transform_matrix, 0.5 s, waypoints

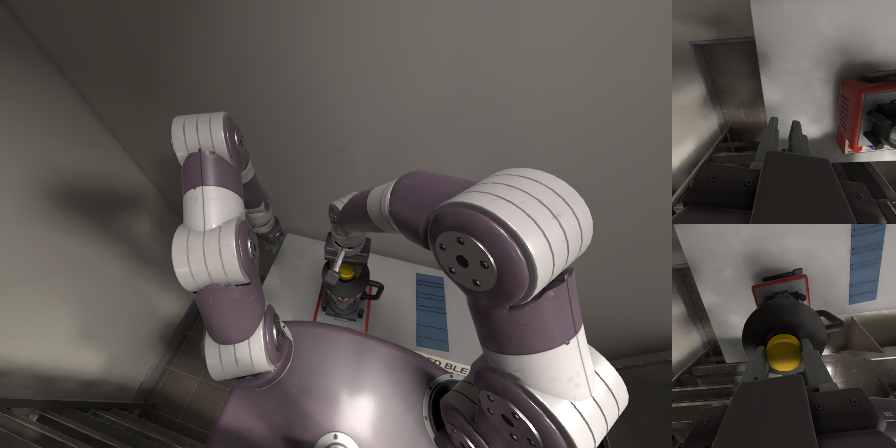R 293 76 383, 1 0 -100, 9 -100 0, 46. L 367 341 251, 0 0 -100, -24 -97 0, 17. Base. Camera 11 21 965, 57 16 -81, 28 -96 0
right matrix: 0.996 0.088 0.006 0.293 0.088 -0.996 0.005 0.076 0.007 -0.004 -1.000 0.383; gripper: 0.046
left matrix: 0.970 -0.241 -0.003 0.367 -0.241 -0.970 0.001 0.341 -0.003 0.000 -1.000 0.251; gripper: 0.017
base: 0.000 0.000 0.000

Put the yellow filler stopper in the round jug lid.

right matrix: 0.996 0.088 0.004 0.292 0.088 -0.996 0.003 0.075 0.005 -0.003 -1.000 0.365; gripper: 0.036
left matrix: 0.970 -0.241 -0.004 0.367 -0.241 -0.970 0.001 0.340 -0.004 0.000 -1.000 0.251
